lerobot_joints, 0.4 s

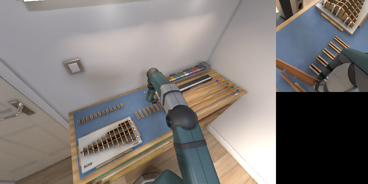R joints -61 62 47 82 -107, 392 522 914, 51 -26 -82, -83 8 -55, 0, tips 15 39 124, 17 55 125, 7 45 66. Torso joints 613. Base. Head 52 49. Camera -11 235 1562, 41 52 -75, 78 -62 0
{"j1.pos": -60.9, "j2.pos": 61.9, "j3.pos": 47.0, "j4.pos": 81.7, "j5.pos": -106.6, "grip.pos": 0, "thumb_x.pos": 15.0, "thumb_y.pos": 39.4, "thumb_z.pos": 124.2, "index_x.pos": 16.6, "index_y.pos": 54.7, "index_z.pos": 125.4, "middle_x.pos": 6.7, "middle_y.pos": 44.6, "middle_z.pos": 66.2, "t1.pos": 612.9, "forward.pos": 0.0, "left.pos": 0.0, "turn_left.pos": 0.0, "pan.pos": 51.5, "tilt.pos": 48.6}

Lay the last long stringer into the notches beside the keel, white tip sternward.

{"j1.pos": -65.1, "j2.pos": 51.2, "j3.pos": 57.6, "j4.pos": 78.2, "j5.pos": -89.5, "grip.pos": 0, "thumb_x.pos": 15.5, "thumb_y.pos": 43.2, "thumb_z.pos": 123.1, "index_x.pos": 17.2, "index_y.pos": 49.9, "index_z.pos": 124.3, "middle_x.pos": 6.7, "middle_y.pos": 44.1, "middle_z.pos": 66.6, "t1.pos": 612.9, "forward.pos": 0.0, "left.pos": 0.0, "turn_left.pos": 0.0, "pan.pos": 51.5, "tilt.pos": 48.6}
